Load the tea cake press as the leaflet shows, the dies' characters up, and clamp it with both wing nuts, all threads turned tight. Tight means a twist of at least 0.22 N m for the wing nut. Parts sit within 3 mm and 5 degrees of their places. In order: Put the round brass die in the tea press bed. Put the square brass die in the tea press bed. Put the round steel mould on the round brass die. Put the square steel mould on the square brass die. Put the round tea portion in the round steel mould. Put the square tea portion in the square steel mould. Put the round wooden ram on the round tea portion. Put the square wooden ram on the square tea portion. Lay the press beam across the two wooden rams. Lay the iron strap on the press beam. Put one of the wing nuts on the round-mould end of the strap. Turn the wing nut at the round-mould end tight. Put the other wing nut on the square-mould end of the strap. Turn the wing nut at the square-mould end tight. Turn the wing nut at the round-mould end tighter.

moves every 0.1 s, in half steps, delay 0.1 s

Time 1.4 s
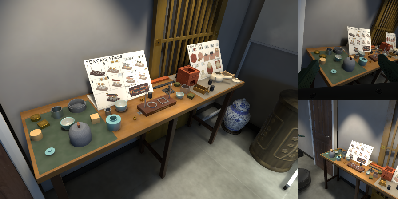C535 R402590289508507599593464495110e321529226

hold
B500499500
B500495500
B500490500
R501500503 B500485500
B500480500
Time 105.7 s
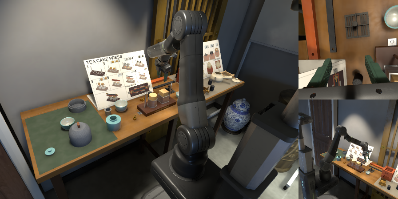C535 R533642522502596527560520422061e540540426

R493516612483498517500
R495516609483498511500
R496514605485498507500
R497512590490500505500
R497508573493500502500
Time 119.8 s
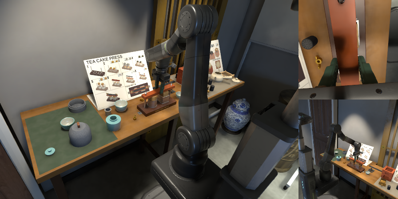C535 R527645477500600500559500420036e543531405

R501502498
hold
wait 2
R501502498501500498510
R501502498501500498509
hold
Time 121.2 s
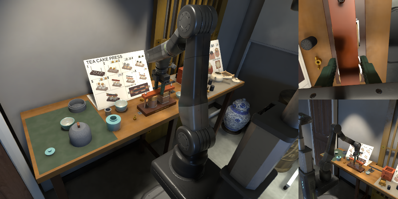C535 R527646477500600500560500420044e543531405

R500490500
R502482501
R505470508
R511462521500502500500
R516462544500504500500
R523468566500506500492
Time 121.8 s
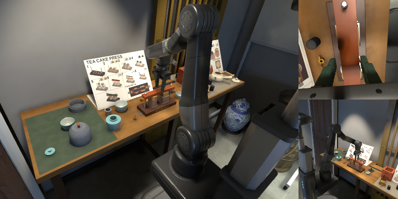C535 R528639481500600500559500419044e544531405

R526484588
R528500604500502500500
R525518613
R524528617
R522534616502498501500
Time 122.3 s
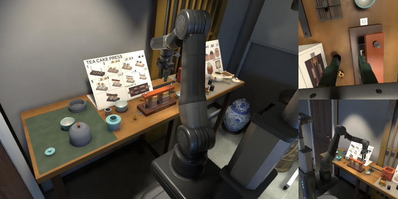C535 R535638507500600499557499418036e542540427

R522536614
R523536613503498499500
R524534611503498499500
R520530597502498501500
R516524578
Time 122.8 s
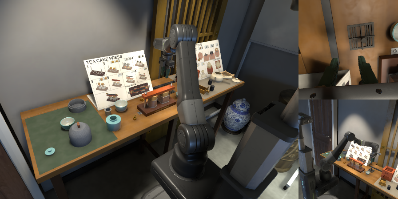C535 R541648537500600499558499419036e542560452

R511516553
R506508532
R502502513
R501500503
hold
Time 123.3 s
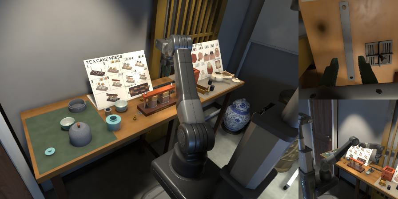C535 R543651548500600500559500419036e543568459

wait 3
R499496497
hold
R499496497
hold
hold
R499506497500498500500
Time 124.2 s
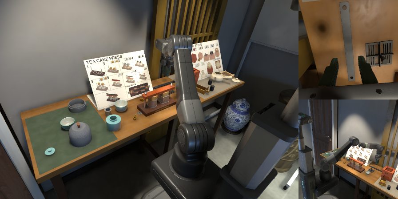C535 R543651548500600500559500419036e543568458

R499518497
R499538496
R501552496
R501560496
R501562498
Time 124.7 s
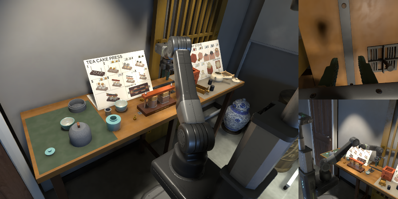C535 R544662548500600500559500419036e542571461

R499552497
R499542496
R499526496
R501514498
R501506498
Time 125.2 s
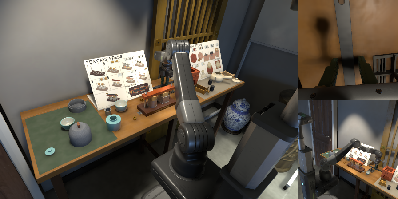C535 R543672548500600500559500419036e542575463

hold
R499498497
hold
R499498497500498500464
hold
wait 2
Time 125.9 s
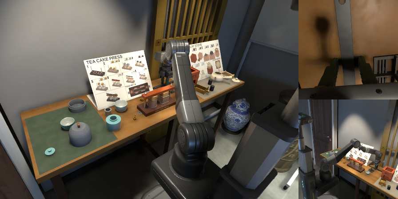C535 R543673548500600500560500420036e542575464

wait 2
R501496498
R501490498
R499480496
R498464489
R497450478
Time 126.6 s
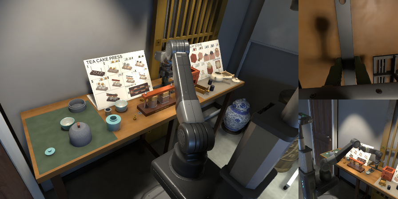C535 R543671547500600500560500420022e542573462

R497432461
R497422444
R499416427
R500416417
R500416411
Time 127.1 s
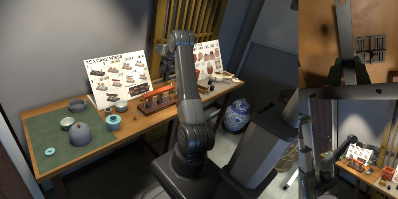C535 R543653534500600500560500420022e543554446

R502418407
R503426403
R503436399
R501446392
R498456387
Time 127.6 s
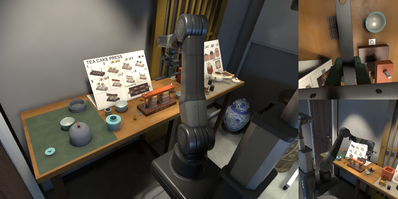C535 R544634509500600500560500420022e547537421

R500470387
R505484393
R505496410
R505504427
R505510451
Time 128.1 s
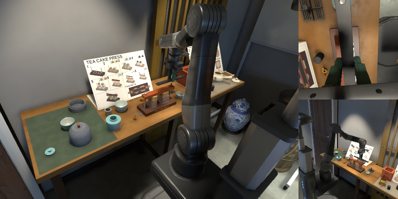C535 R544630483500600500560500420022e551528399

R505510470
R503506486
hold
hold
hold
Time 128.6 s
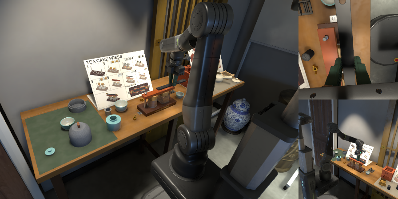C535 R545632477500600500560500420022e551528397

hold
hold
R500498500
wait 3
R492498497
R482498498501500498500
R465500498
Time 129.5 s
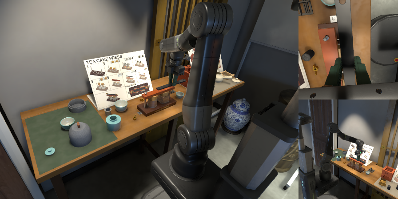C535 R544632477500600500560500420022e551528397

R450500497
R442500496
R442502496
R452506498499498502500
R464510500
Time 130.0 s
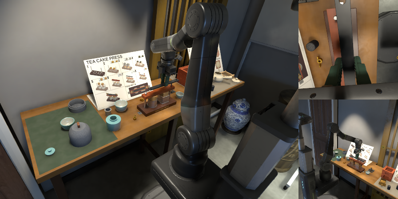C535 R531633477501600500560499420022e547529399

R479512499
R490514498
R499514497
R501514498
R501510498
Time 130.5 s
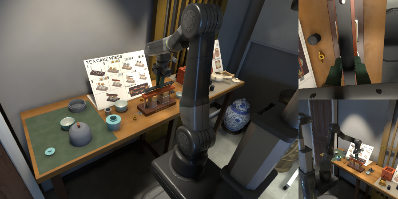C535 R527637477500600500561500420022e545529401

hold
R501500498
hold
hold
hold
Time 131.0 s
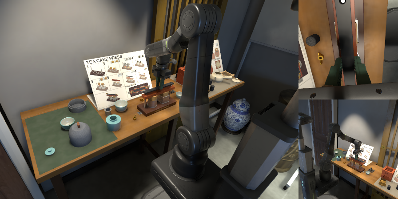C535 R527639477500600500561500420022e544530402

R501500498
R501504498
R501510498
R501514498
R500512500
R500508500
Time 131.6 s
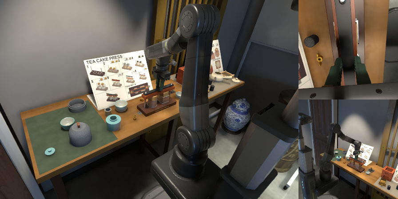C535 R527642477500600500560500420022e544530403

hold
hold
hold
R501500498503500499510
R501500498503500499508
hold
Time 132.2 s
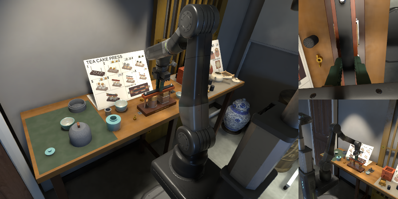C535 R527642477500600500560500420022e544530403

hold
hold
hold
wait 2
R499492497
R499484496
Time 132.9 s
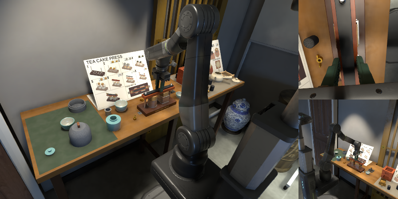C535 R527642477500600500560500420030e544530403

R501470485500496500500
R501460473500494500500
R497458454500488500500
R491464437500480500500
R479484422500470500500
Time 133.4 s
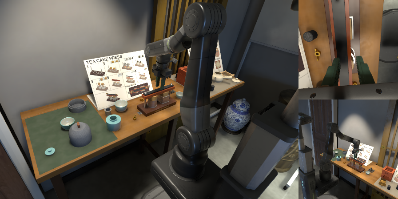C535 R526634470500600500566500425030e548527391

R469506410498464499503
R457528408498456499500
R449542411499450502500
R442552424499448502500
R437554439500450500500
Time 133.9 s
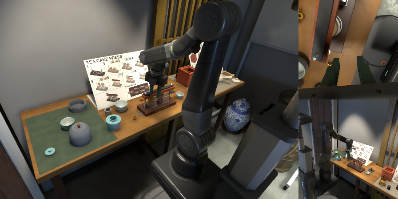C535 R516639447500600501589500455033e550526382

R429560462500454500500
R426562482499458502500
R432558499497466501500
R442550509499476502500
R458536510499486502500
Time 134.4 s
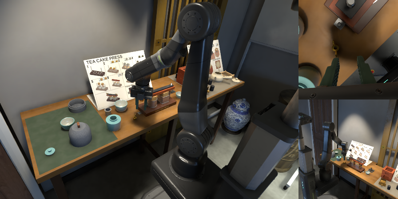C535 R498654441501600500600499491033e535529391

R474522508499492502500
hold
R497502501
hold
hold
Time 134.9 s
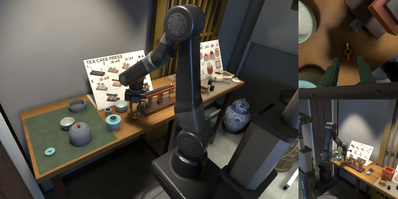C535 R493659442500600500600500496033e531531394

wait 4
R502508501
R502520501
R502536501
R500544500500502500500
R500546500
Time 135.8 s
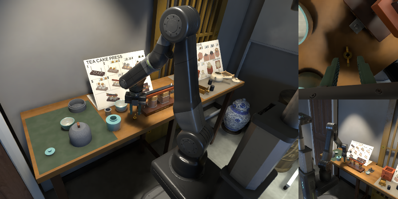C535 R493665442500600500600500495033e526533398

R500540500
R502528501
R502516501
hold
R501502498
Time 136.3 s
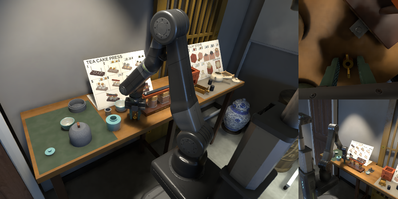C535 R493672443500600500600500495033e521535402

hold
hold
R500498500500500500467
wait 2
R503500499
hold
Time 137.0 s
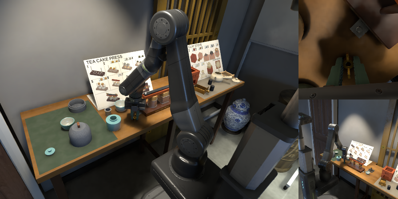C535 R493672443500600500600500495018e521536402

hold
hold
R500492500
R502484501
R504468501500498500500
R506452502500492500500
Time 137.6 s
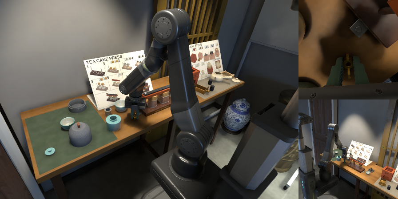C535 R493669443500600500600500496018e523534400

R510430508500486500500
R516414514500480500500
R523404519500470500500
R530404522500464500500
R541410528500462500500
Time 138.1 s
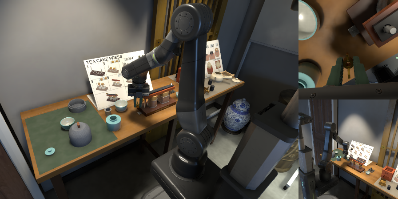C535 R498647447500600500598500518018e539528390

R549422530501464498500
R549440528501468498500
R542456524500474500500
R532474518500484500500
R521486512501490498500
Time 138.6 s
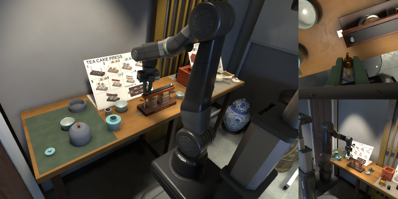C535 R509632454499600500590500543018e548526384

R511494504
R504498501
hold
hold
hold
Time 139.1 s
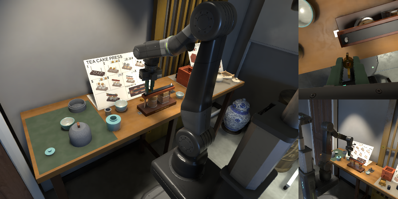C535 R511632455500600500589499545018e549526384

R496500505
R492504516499500502500
R486508527
R483512534
R485516529
R491518518
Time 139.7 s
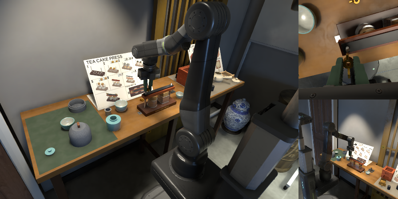C535 R508634461500600500589500545018e544527391

R497520508
R500520500
R501514498
R501508498
hold
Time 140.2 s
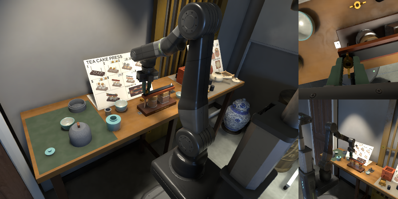C535 R507638462500600500589500545018e542528394

hold
R501500498500550500500
R501500498500600500500
R501500498500620500500
R501500498500622500500
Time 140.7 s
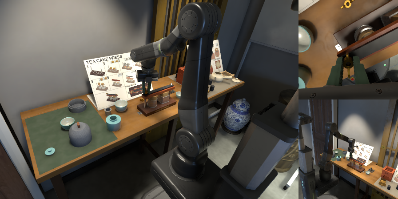C535 R507639462500600500600500500018e542528394

R501500498500622500500
R501500498500622500500
R501500498500622500500
R501500498500624500500
R501500498500624500500
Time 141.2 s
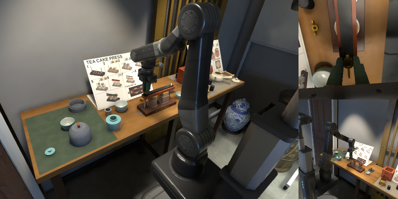C535 R507639462500600500543500410018e542528394

R501500498500622500500
R500500500500622500500
R500500500500622500500
R500500500500622500500
R500500500500622500500
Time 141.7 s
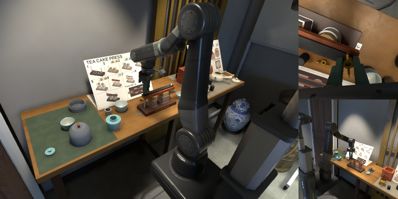C535 R507639462500600500437500422018e541528394

R500500500500622500500
R500500500500622500500
R500500500500624500500
R500500500500624500500
R500500500500622500500
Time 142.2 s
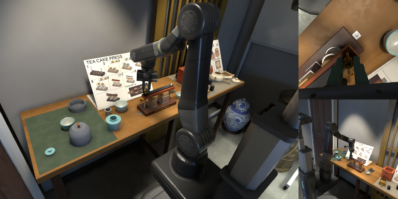C535 R507639462500600500403500523018e541528394

R500500500500622500500
R502500501500622500500
R502500501500622500500
R502500501500622500500
R501500498500622500500
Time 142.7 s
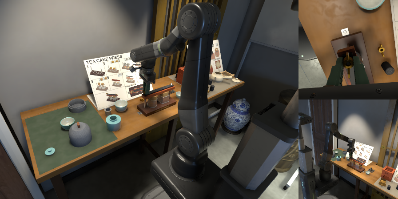C535 R507639462500600500479500598018e541528394

R501500498500624500500
R503500499500614500536
R503500499500572500500
R503500499500528500500
hold
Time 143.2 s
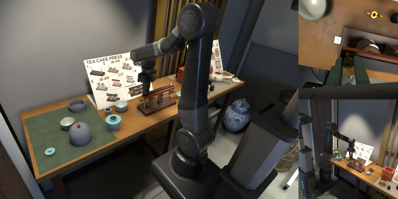C535 R507639462500600500562500579041e541528394

hold
hold
hold
hold
R500498500500450500500
R500498500500400500500
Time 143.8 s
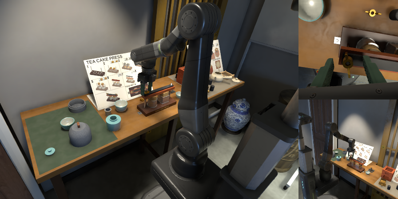C535 R507639462500600500551500586054e541528394

R500500500500380500500
R501500498500378500500
R501500498500378500500
R501498498500378500500
R501500498500378500500
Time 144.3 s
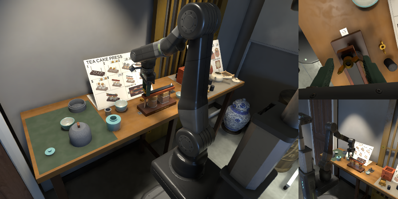C535 R507639462500600500446500584054e541528394

R500500500500376500500
R500500500500376500500
R501498498500378500500
R501498498500378500500
R501498498500378500500
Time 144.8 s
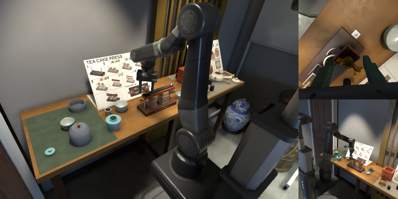C535 R507639462500600500401500487054e541528394

R500500500500378500500
R502500501500378500500
R503500499500378500500
R501498498500378500500
R501498498500378500500
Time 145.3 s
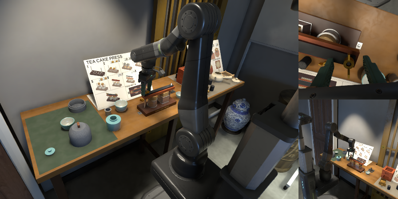C535 R507639462500600500469500405054e541528394

R500500500500378500500
R500500500500378500500
R500500500500378500500
R501498498502378501500
R501498498502378501500
